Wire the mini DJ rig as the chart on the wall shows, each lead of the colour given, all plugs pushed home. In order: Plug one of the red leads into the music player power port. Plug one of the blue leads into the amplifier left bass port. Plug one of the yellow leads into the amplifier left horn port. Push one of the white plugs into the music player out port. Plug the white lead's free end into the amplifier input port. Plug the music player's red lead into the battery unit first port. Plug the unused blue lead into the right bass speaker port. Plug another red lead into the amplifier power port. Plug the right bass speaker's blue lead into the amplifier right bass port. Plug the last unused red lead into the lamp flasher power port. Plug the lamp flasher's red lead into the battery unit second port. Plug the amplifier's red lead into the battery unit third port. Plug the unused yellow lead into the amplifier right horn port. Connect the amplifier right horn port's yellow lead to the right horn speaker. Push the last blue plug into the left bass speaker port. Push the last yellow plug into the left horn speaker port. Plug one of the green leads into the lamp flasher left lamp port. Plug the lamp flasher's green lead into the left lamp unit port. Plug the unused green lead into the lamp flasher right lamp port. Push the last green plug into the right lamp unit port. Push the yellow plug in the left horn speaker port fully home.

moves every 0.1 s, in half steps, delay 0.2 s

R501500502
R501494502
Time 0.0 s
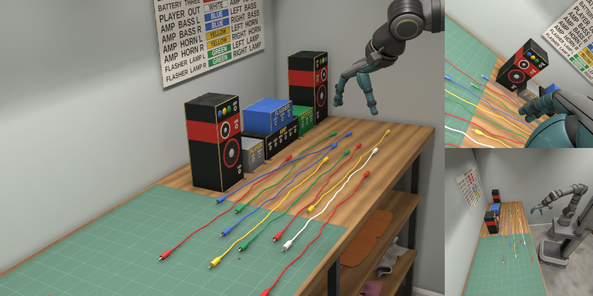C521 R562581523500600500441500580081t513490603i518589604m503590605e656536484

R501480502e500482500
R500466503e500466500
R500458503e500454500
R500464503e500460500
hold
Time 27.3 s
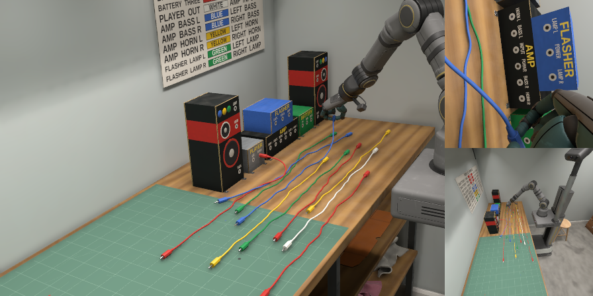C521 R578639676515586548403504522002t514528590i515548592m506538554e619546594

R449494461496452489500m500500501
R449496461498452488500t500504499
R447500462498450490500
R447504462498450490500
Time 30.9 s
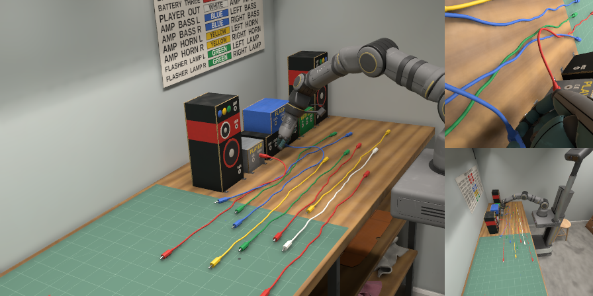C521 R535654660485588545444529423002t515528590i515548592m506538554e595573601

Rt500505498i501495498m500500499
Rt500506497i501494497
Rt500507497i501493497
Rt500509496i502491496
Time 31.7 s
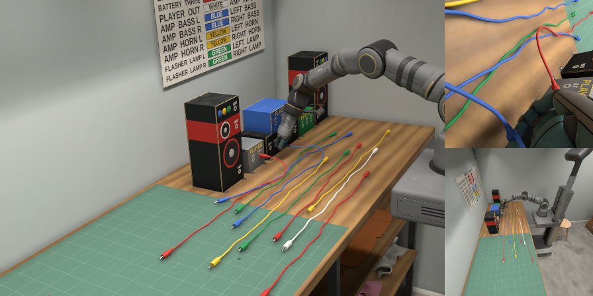C521 R534654660485588545444530423002t515528590i517548592m506538554e595574601

Rt501510495i501490494
Rt502512494i502489493
Rt501513493i501488492
Rt501514492i501487491
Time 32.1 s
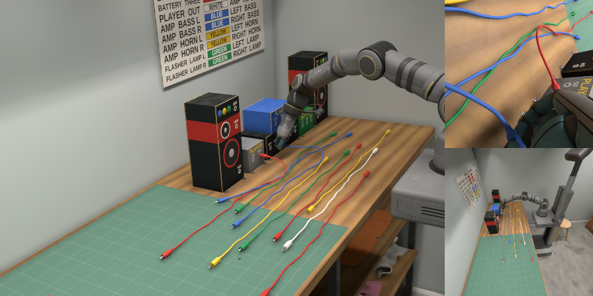C521 R534654660485588545444529423002t515528590i516548592m506538553e594575601

R497498503t502515492i502486490
R494496507i503485490
R493496509t502516492
R491496510
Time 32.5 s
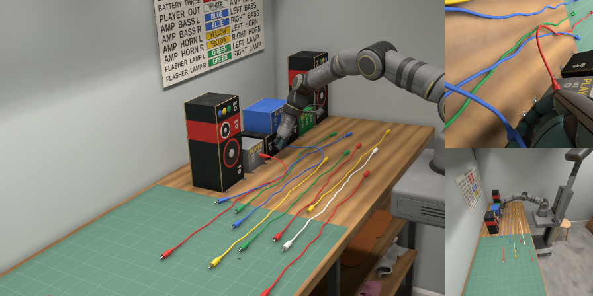C521 R534655660485588545444529423002t515528590i516548592m506538553e594575601

R491498510
R489496511
R488498513
R488498513
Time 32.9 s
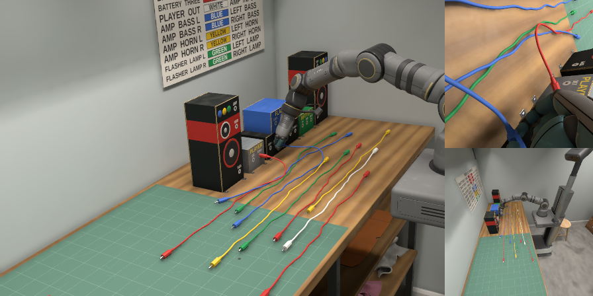C521 R533654661485588544444529423002t515528590i515548592m506538553e594577602

R486496514
R485496512
R487498511
hold
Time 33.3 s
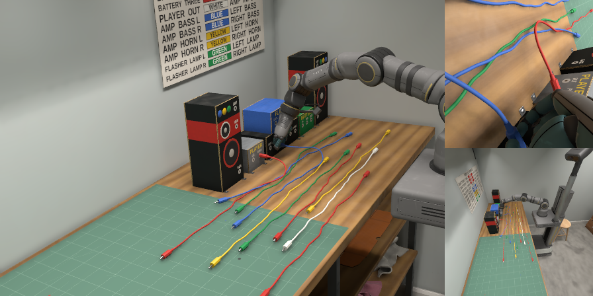C521 R532654662485588544444529423001t517529590i515549593m506538553e594580602

hold
hold
hold
R496498506t500508496i502491495
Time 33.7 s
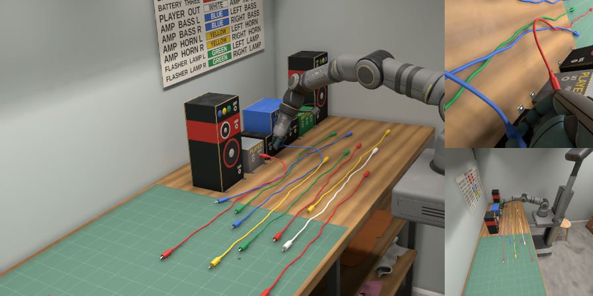C521 R531654662485588544444529423001t517529590i515549593m506538553e593582603

R501500502t499500500i500499500
Rt500499500i500501500
R502500499t499498500i499502500
R503492497t500498500i500502500
R507480489t500497500i500503500e509466496
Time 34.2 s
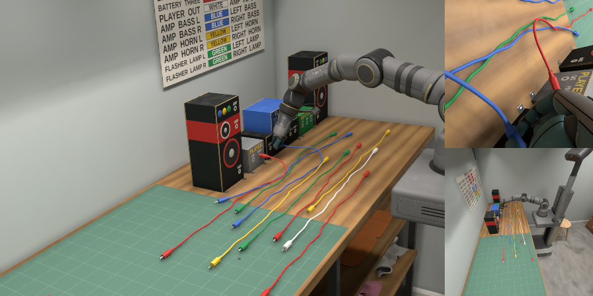C521 R531654662484588545444529423003t517528590i515549593m506538553e593580602

R512466481501504502500e513442489
R516456475500508506500i499503499m500499502
R523454470502518512500t498497501i499504499m500500505
R528456466503526520500t498498501m500500505
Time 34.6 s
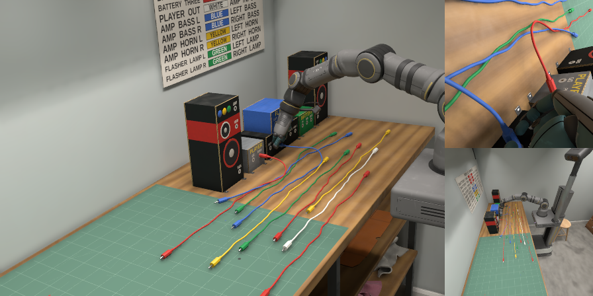C521 R532652661484588545443529423007t517526590i515553593m506538553e594576602

R533460464503534525500m500500505
R540466464502538527500m500500505
R544472464502540527500
R547476465502540527500i500499500m500500503
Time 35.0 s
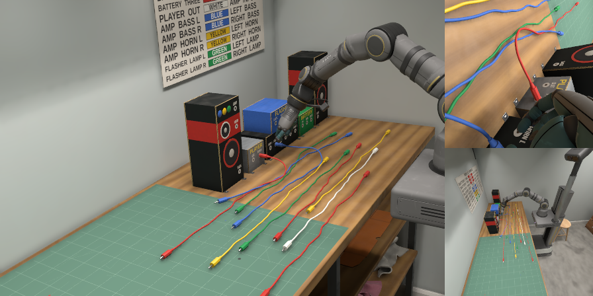C521 R535645656482586549432525431011t515523591i514556592m506537558e600561597

R549482466499540526500
R549486466499540526500
R552490468497540525500
R552492468495542521500
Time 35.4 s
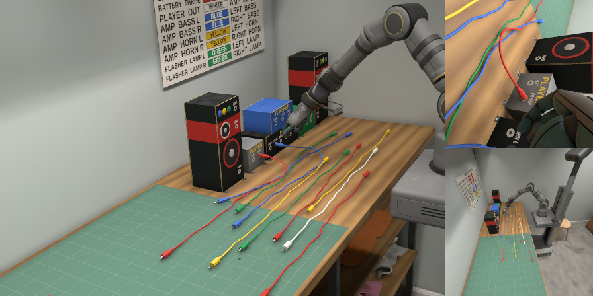C521 R542641651480582554415513448011t515523591i514556592m506537562e610549593

R553496469494544519500e544470479
R553500471493544515500
R554504473492546514500
R552508474491546510500
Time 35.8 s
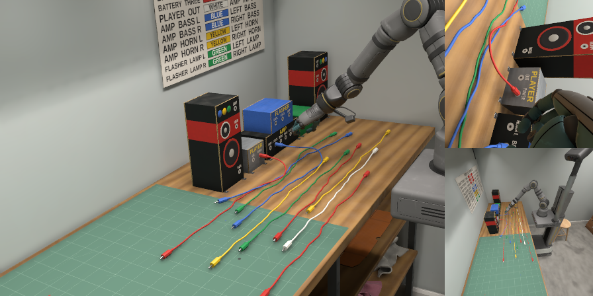C521 R550639646482581556405500469010t515523591i514556592m506537562e620543590

R548512475490548508500
R547520478491548504500
R540528483489550500500
R534538487490548497500
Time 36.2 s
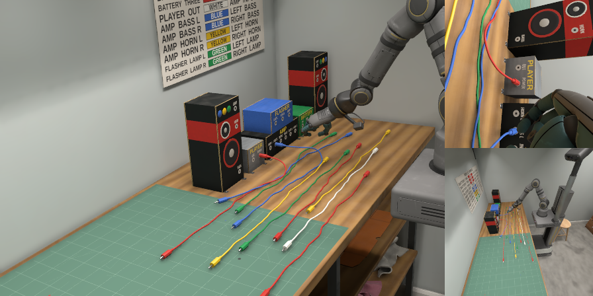C521 R559640641491582556400493493010t515523591i514556592m506537562e621539585

R522542492492546495500
R516542496495540493500
R507530497498528494500
R504518500499516496500
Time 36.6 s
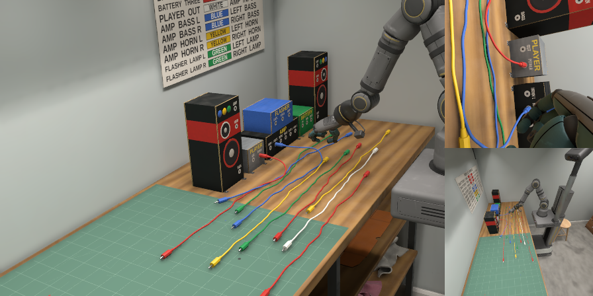C521 R565646639505585552402494520010t515523591i514556592m506537562e616539581

hold
hold
hold
hold
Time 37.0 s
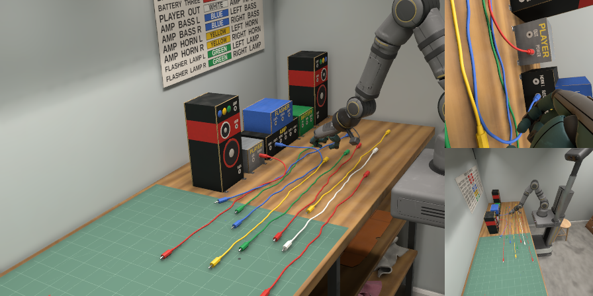C521 R566650638513586550405496532010t515523591i514556592m506537562e611540581

hold
hold
R499498503
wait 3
R498516505500512500500
R497532510500524500500
R497548510500534500500
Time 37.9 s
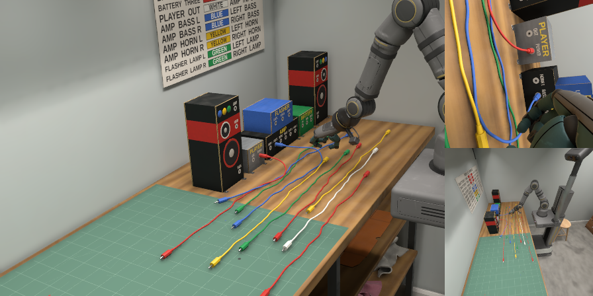C521 R566649639514586550405496532010t515523591i514556592m506537562e611540581

R499552509500536500500
R500548506500528500500
R501538504
R508524499
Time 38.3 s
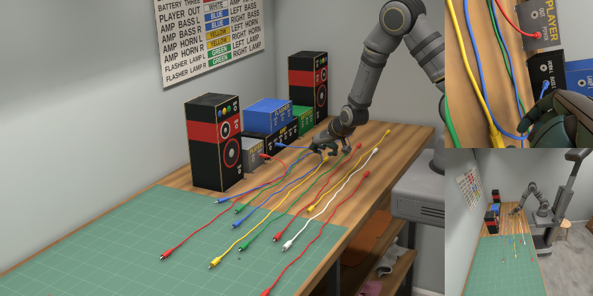C521 R566657640522586546412496548010t515523591i514556592m506537562e603544582

R514510492
R520504490
R519502489
R511504494
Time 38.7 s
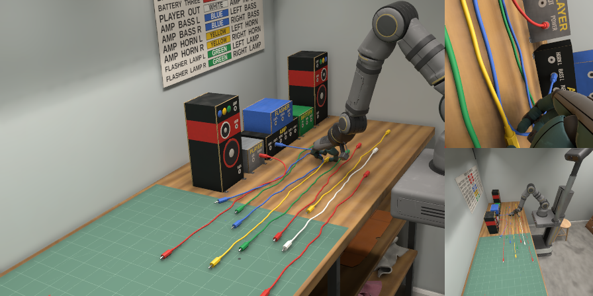C521 R567660639524586545414496552010t515523591i514556592m506537562e600548583

R500508500
R495508504
Ri500500499
hold
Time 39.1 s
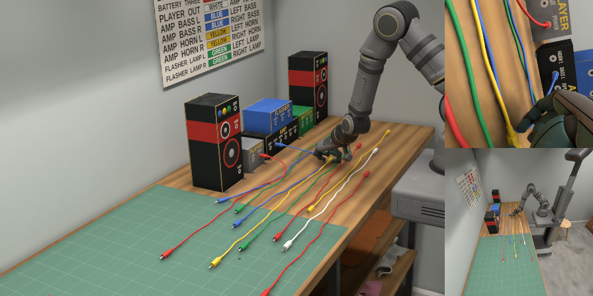C521 R569661639524586546414496552011t515523591i514556592m506537562e600548583

hold
Rt499500500
hold
R502502499500502500500
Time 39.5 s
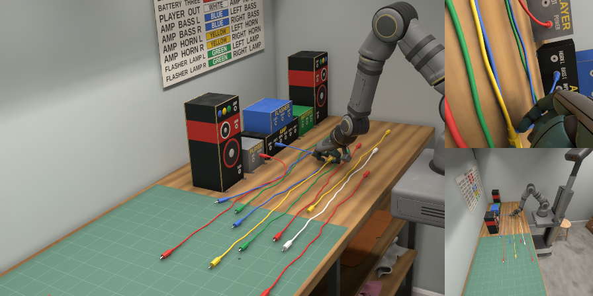C521 R568662639524586545414496552011t515523591i514556591m506537562e599548583

R504506499500504500500
R506508498500506500500t500505500i500496501
hold
Rt501504500i500500501
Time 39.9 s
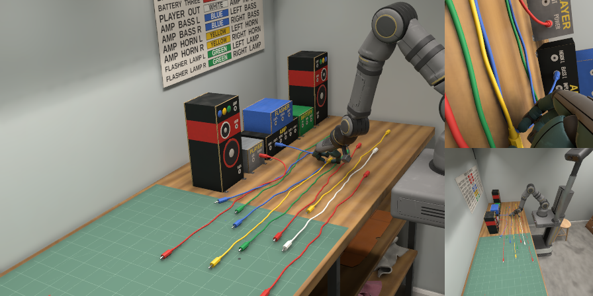C521 R569662639524586545415496553010t514524590i514556591m506537562e599548583

Ri500501500
R504506500499500498500
R504506500t501499500
Rt501498499i501497499
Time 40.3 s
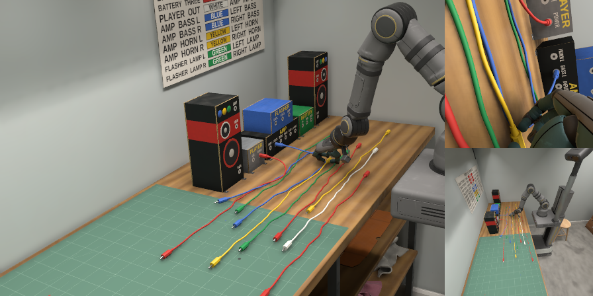C521 R569662638525586545416496554006t514528590i514557591m506537562e599548583

Rt501501499i501494499m500500498
Rt501504498i501492498m500500497
Ri501492498
Rt501504498i501493498m500500497
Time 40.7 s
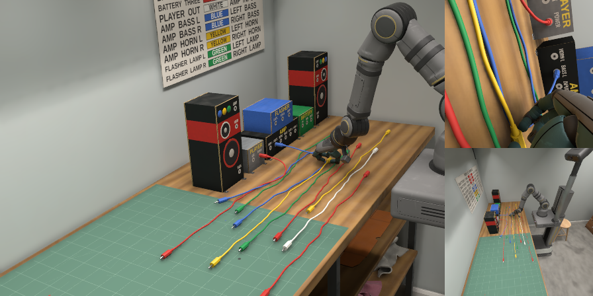C521 R569662639525586545416496554006t514527589i515556591m506537561e599549583

Rt501504498m500500497
Rt501503499
Rt501503499i501494498m500500497
hold
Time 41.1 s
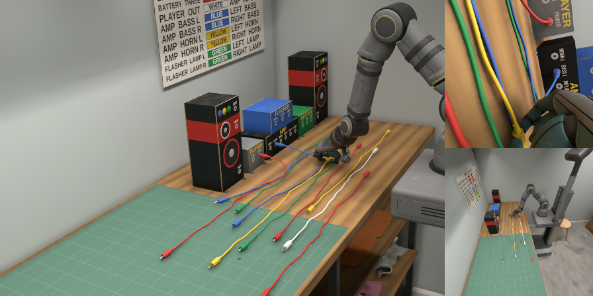C521 R569662639525586545416496554002t515531588i515553590m506537557e599549583

Rt501503499m500500498
R502502499i501493498m500500498
R501496497m500500498
R501488497t501504499m500501498
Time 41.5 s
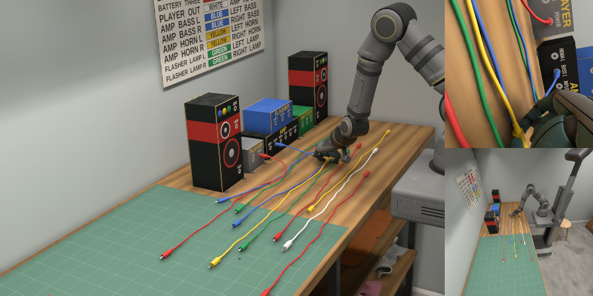C521 R569662639525586545416496554001t515531588i515553590m506537555e599549583

R500476496
R500462496
R498450494t500503499i501496498
R495444493t500501500i501498499
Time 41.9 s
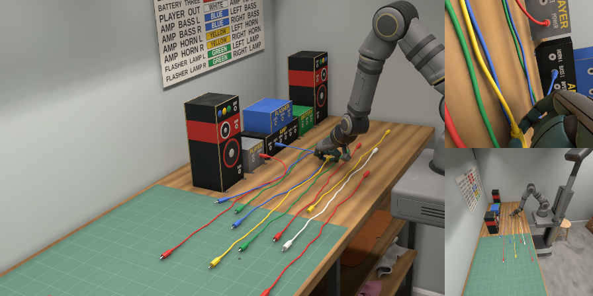C521 R569660638525586545416496554001t515531589i515551591m506538553e599547582

R496448495m500499501
R497460497
R497476499i500497499m500499502
hold
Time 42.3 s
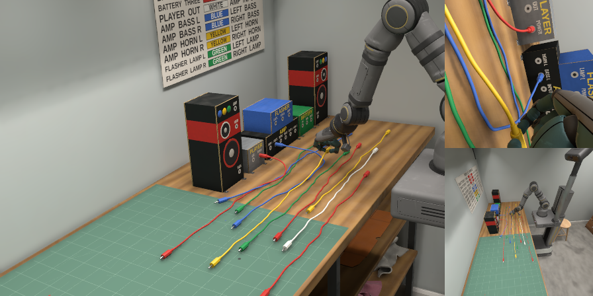C521 R569652637525586545416496554002t515530589i516551591m506538553e603542577

hold
hold
hold
R501486502499488509500
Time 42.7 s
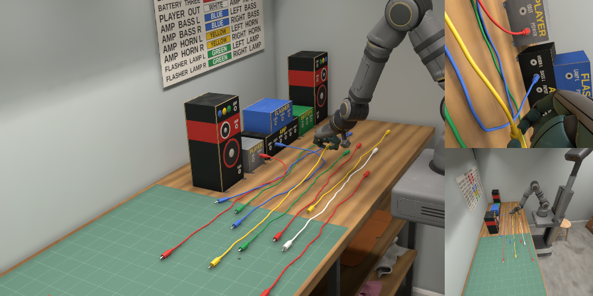C521 R568650637525586545416497554002t515530590i515551591m506537555e605540575

R501472502498474518500
R500462504498464524500
R495460504499458526500t500503499
R489462504503454525500t500504499i500496499m500501499
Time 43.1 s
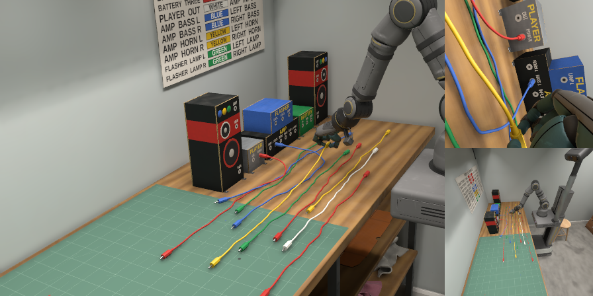C521 R568647637517587546412492547002t515530590i515551591m506537555e608539576

R485464506505452524500t500505498
R479468506508452521500i501495498
R475474507510452515500t500506497i501494497m500500499
R469480509514452510500t501506497
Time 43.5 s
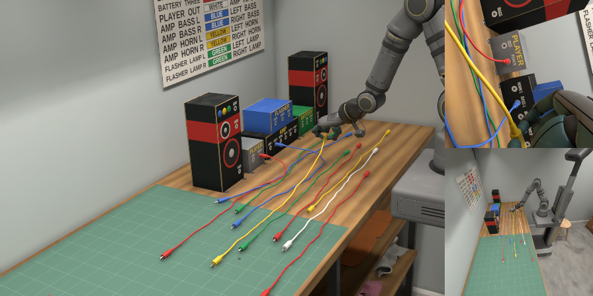C521 R565641638494587550405480525001t515530590i515551591m506538554e618537579

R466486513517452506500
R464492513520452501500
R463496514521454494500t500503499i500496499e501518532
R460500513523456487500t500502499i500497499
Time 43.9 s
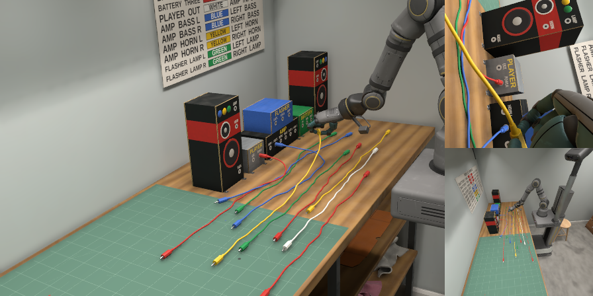C521 R560638640476582552404473498001t515530590i515551591m506538553e621538584

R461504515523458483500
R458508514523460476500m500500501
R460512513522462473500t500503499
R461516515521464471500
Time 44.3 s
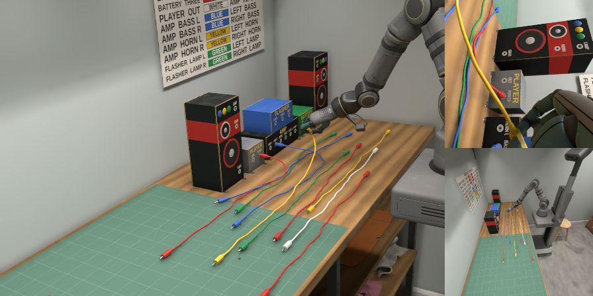C521 R554638642469577555406482472002t515530590i515551592m506538553e620541588

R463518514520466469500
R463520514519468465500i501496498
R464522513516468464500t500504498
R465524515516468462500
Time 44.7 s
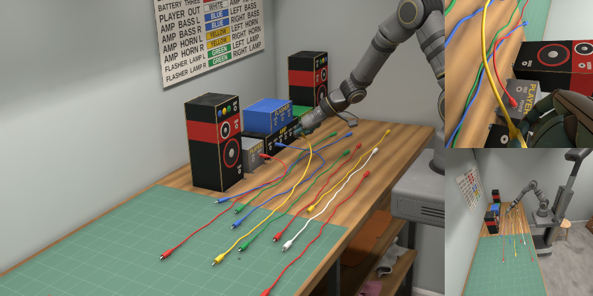C521 R547640644469576558412501452001t515530590i515551592m506538554e617544591

R467526515516468462500m500500499
R469528514516468462500
R469528514513470461500i501495498
R471528515513470461500i500496498
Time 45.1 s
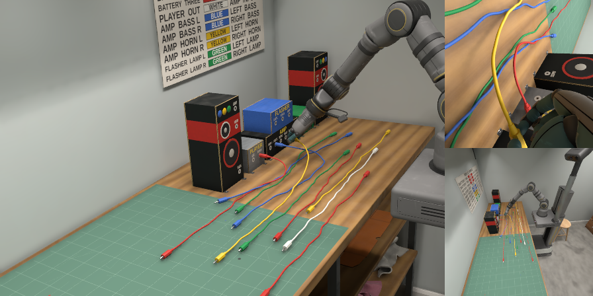C521 R542644646474576559424523439001t515530590i515551592m506538554e610548592

R471530515510470460500t500503499i500497499
R471530515508472465500m500500501
R471530515506476470500
R471528515506484481500
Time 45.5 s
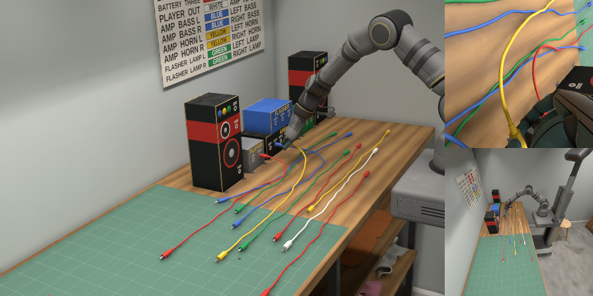C521 R537649649480577561443541429001t515530590i515551592m506538553e599554590

R477524513
R485516510
hold
hold
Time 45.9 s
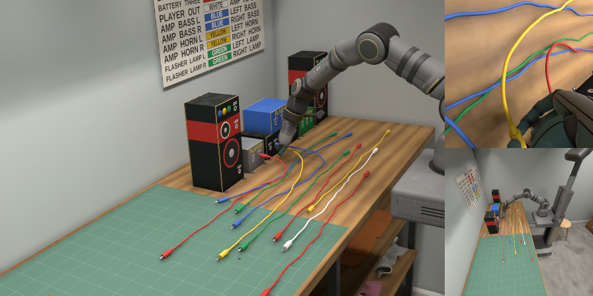C521 R533654651483578561454548426001t515530590i515551592m506538554e591562590

hold
hold
R494498502497506499500
R489498506497510497500
R488498507497510497500
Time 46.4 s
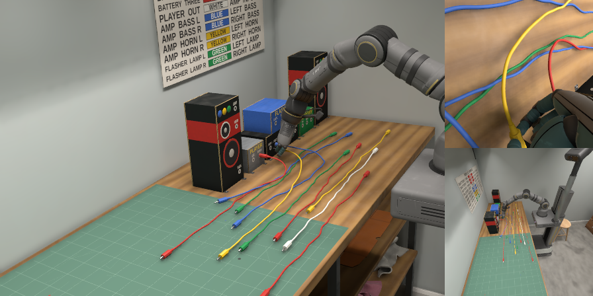C521 R533654651483577561454549426001t515530590i515551592m506538554e591563590

hold
R493498505
R491498505
R491500505
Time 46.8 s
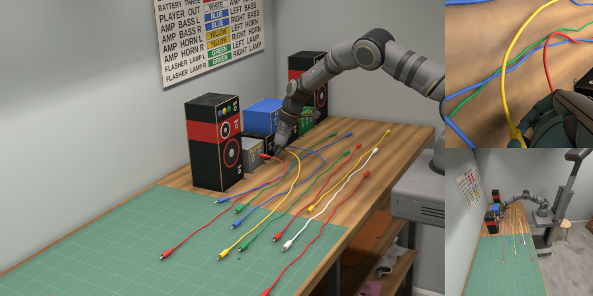C521 R531654652487579561451548427001t515530590i515551592m506538554e589565590

R491500505
hold
hold
Ri501496498
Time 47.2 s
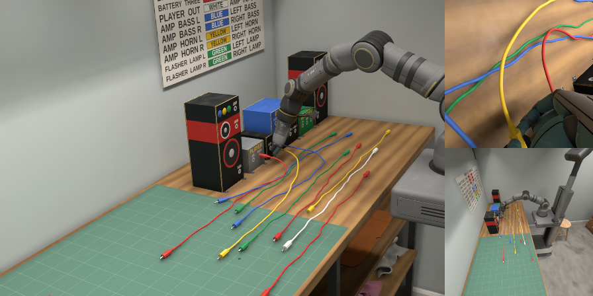C521 R530654653488579561451548427001t515530590i515551592m506538554e588567590

Rt500504498
Rt500505498i501495497m500500499
Rt501506498i501494497
R497500503t501510496i502490495
R496500506t502514492i503486492
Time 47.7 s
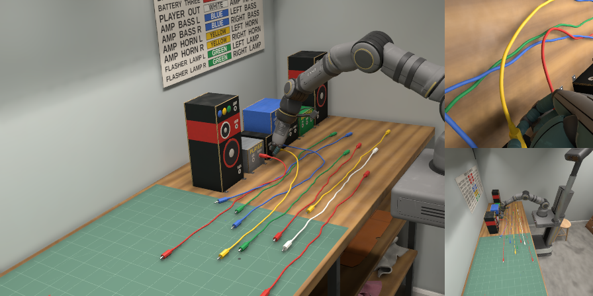C521 R530654653488579561451548427001t515530590i515551592m506538554e588567590

R493500509t501514492
R491498510
R490498512t501514492
R492498512
